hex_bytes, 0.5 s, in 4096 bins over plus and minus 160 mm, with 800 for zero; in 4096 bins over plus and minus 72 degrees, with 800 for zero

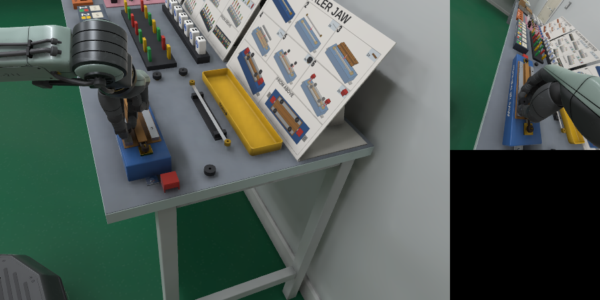R -170 485 580, 1 100 0, -1 0 100, 14, tips 19 40 148, 31 72 149, 8 73 150, -14 52 67. Base. Camera 1361, 5 68 73, 100 -7 0

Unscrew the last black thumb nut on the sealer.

7E18048057FB7F9348FFD7FE7BA81980882080980381E80D800800800800800800
